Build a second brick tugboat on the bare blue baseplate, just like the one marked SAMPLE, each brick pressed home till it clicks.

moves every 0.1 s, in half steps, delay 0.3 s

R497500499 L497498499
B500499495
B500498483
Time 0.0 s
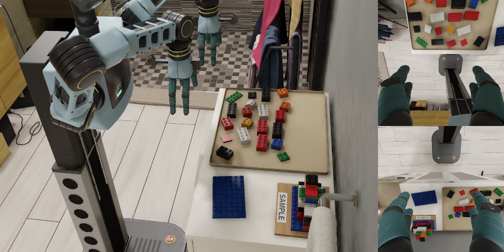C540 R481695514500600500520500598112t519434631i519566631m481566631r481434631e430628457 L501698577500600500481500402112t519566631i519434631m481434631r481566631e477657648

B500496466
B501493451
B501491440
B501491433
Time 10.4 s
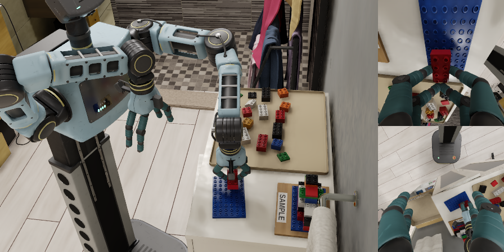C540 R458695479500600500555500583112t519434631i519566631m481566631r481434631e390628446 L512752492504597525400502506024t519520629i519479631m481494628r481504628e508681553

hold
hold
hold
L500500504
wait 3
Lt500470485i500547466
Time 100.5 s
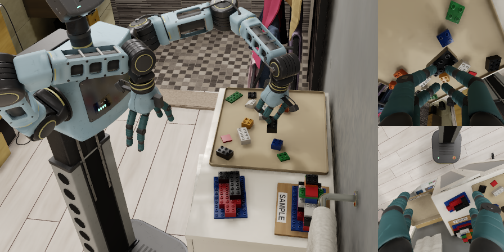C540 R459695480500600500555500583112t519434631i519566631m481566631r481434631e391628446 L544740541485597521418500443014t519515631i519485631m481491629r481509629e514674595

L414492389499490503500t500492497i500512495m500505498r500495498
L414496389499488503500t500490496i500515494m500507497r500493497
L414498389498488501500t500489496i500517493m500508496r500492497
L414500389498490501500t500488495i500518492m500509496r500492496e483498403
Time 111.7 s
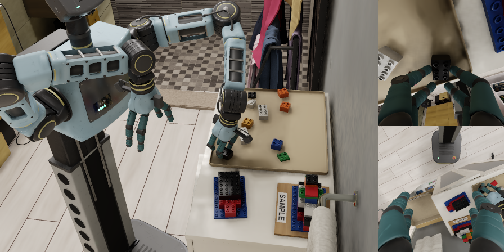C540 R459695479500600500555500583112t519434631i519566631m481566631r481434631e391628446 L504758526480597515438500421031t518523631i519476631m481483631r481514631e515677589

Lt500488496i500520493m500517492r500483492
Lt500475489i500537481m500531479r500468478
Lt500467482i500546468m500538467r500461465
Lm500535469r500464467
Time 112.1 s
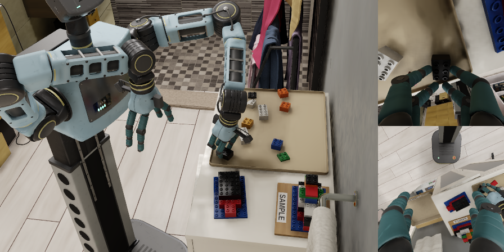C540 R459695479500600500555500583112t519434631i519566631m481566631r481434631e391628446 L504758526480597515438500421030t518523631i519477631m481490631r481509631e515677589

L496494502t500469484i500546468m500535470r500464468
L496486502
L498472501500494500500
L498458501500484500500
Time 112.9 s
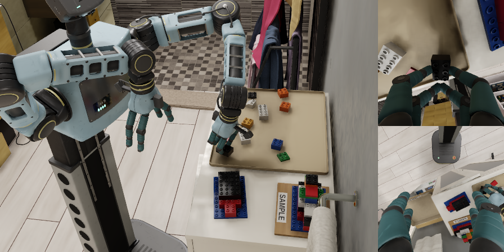C540 R459695479500600500555500583112t519434631i519566631m481566631r481434631e391628446 L504754526479597514442500419024t518520629i519479631m481495628r481504628e515676590

L501462461500448500500
L499468452500448500500
L500476448500448500500
L501480445500448500500
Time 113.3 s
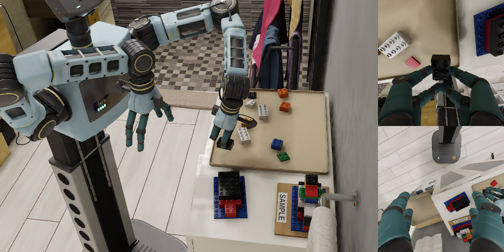C540 R459695479500600500555500583112t519434631i519566631m481566631r481434631e391628446 L505746523476597509464500407024t518520629i519479631m481495628r481504628e514673592

L502484445500448500500e499488468
L501488445500448500500e498488466
L500490444498448501500
L500492444498448501500
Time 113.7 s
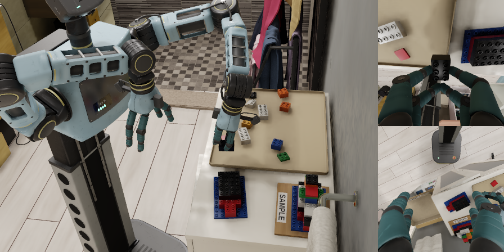C540 R459695479500600500555500583112t519434631i519566631m481566631r481434631e391628446 L505742514475597502492500400024t518520629i519479631m481495628r481504628e514672588

L500494444497450499500
L502494443499450498500
L502496443499450498500
L501496441500448500500
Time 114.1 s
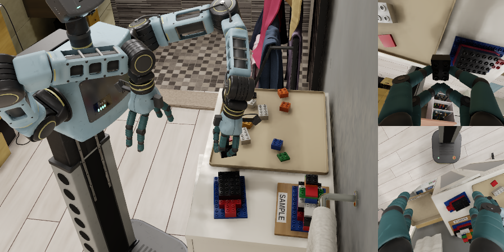C540 R459695479500600500555500583112t519434631i519566631m481566631r481434631e391628446 L505741506475597495518500402024t518520629i519479631m481495628r481504628e514670583

L500498444500448500500
L500498444497448499500
L500498444497448499500
L500500444497448499500
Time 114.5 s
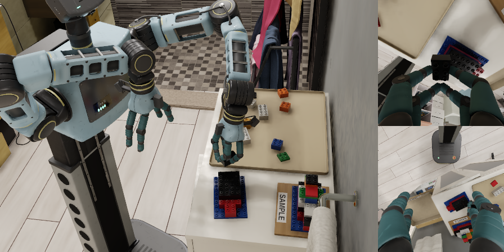C540 R459695479500600500555500583112t519434631i519566631m481566631r481434631e391628446 L506740495478597488548500412024t518520629i519479631m481495628r481504628e514669577

L500500444499448498500
L500500444500448500500e486488452
L499500442500448500500
L499500442499448498500
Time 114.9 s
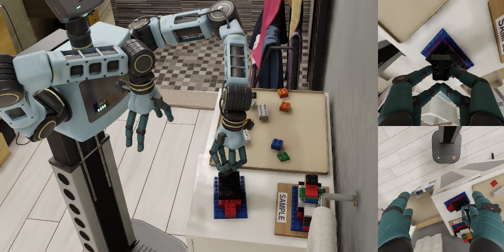C540 R459695479500600500555500583112t519434631i519566631m481566631r481434631e391628446 L507740487482597482568499427024t518520629i519479631m481495628r481504628e512668571

L500502444499448498500t501470485i500546467
L500502444499448498500
L500504444497448499500
L500508444497450499500
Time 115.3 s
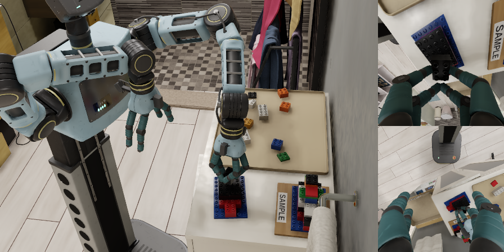C540 R459695479500600500555500583112t519434631i519566631m481566631r481434631e391628446 L507741476488597478588500452024t518520629i519479631m481495628r481504628e510667563

L500514448497452499500
L499520452499456498500
L500522463499466498500
L500522478
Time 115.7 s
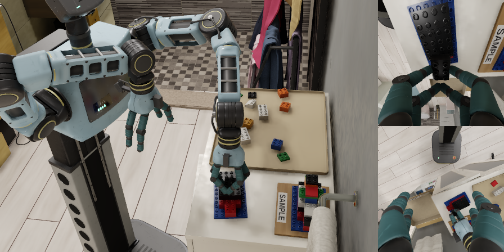C540 R458695479500600500555500583112t519434631i519566631m481566631r481434631e391628446 L508742467495597475598499479024t519520629i519479631m481495628r481504628e507666555

L501516491
L499510498
hold
hold
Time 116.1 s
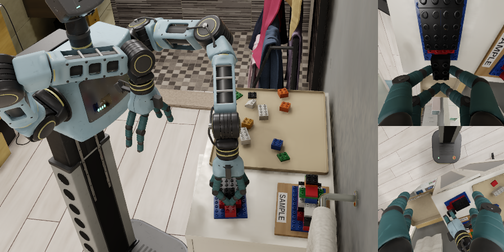C540 R458695479500600500555500583112t519434631i519566631m481566631r481434631e391628446 L508745461500597475600499497024t519520629i519479631m481495628r481504628e503668548

hold
hold
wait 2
L500498504
hold
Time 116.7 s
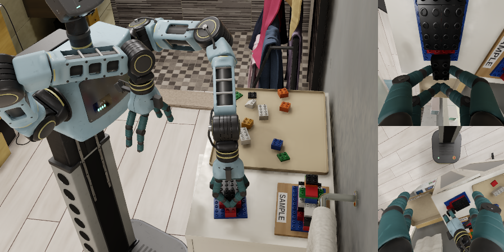C540 R458695479500600500555500583112t519434631i519566631m481566631r481434631e391628446 L508746460501597475600499497024t519520629i519479631m481495628r481504628e503668547

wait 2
L500502504498502505500
L501506506495506509500
L501514506
L501520506498504505500i501546466
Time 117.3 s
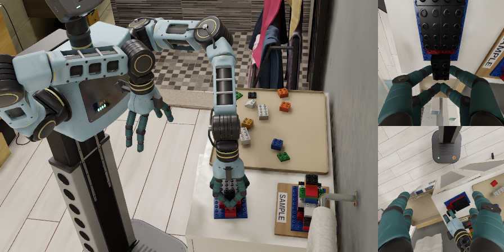C540 R458695479500600500555500583112t519434631i519566631m481566631r481434631e391628446 L508746461501597475600499497024t519520629i519479631m481495628r481504628e503668547

L498522505
L498520505
L498514505
L498510505
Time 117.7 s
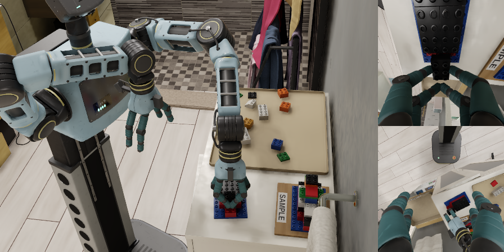C540 R459695479500600500555500583112t519434631i519566631m481566631r481434631e391628446 L508748461496596473600502495024t519520629i519479631m481495628r481504628e505671549

hold
hold
Lt499470486i501546466
Li501546466
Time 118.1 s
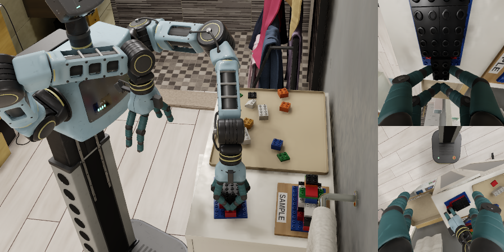C540 R458695479500600500555500583112t519434631i519566631m481566631r481434631e391628446 L508751462496596473600503494024t519520629i519479631m481495628r481504628e505672549

Li501546466
Lt500470485i501546466
Li501546466
Li501546466
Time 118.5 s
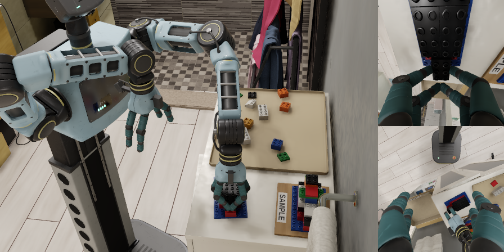C540 R458695479500600500555500583112t519434631i519566631m481566631r481434631e391628446 L508751462496596473600503494024t518520630i519480631m481495628r481504628e505672549

Li501546466
Li501546466
Li501546466
Li501546466
Li501546466
L498500501502496499500i501546466
L498502501i501546466
L498504501i501546466
L496508502502498499500i501546466
L497514503i501546466
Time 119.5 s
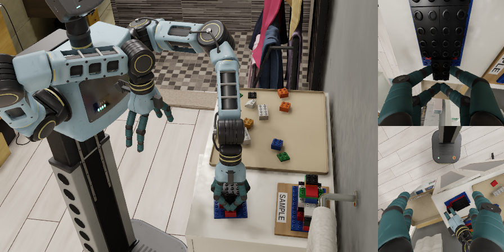C540 R458695479500600500555500583112t519434631i519566631m481566631r481434631e391628446 L508751462496596473600503495024t518520630i519480631m481495628r481504628e505672548

L498518501i501546466
L498524501i501546466
L498528501i501546466
Li501546467
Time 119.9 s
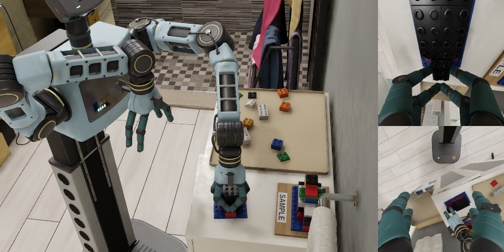C540 R458695479500600500555500583112t519434631i519566631m481566631r481434631e391628446 L508753462497597474600502496024t518520630i519480630m481495628r481504628e504673548

L498522501t500469484i500545469
hold
hold
L499510503t500483493i500526488m500520487r500479486
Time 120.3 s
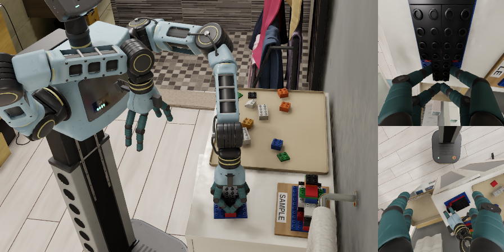C540 R458695480500600500555500583112t519434631i519566631m481566631r481434631e391628446 L508754462497597474600502497024t518520630i519480630m481495628r481504628e504674547

L499500503t500501500i500501500m500501500r500501500
L499498503t500502500i500498500m500498500r500502500
Lt500504500i500497500m500496500r500504500
Lt500508501i500493500m500486501r500513501
L497496503t501509502i500493501m500484502r500518502
